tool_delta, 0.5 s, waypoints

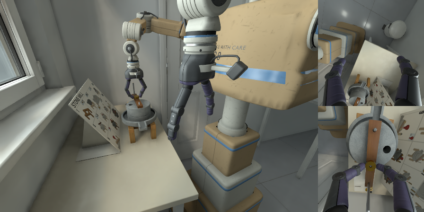R -130 268 723, -1 100 0, -93 0 -37, 25, tips 0 -22 145, 0 20 146. L 75 172 290, 0 100 0, -74 0 -68, 126, tips 0 73 146, 0 -72 147. Base. Camera 469, -1 42 91, 100 3 0

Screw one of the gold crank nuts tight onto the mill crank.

R501499494499500388512t500494501i500506501 L500500500t500501500i500499500 B500500500
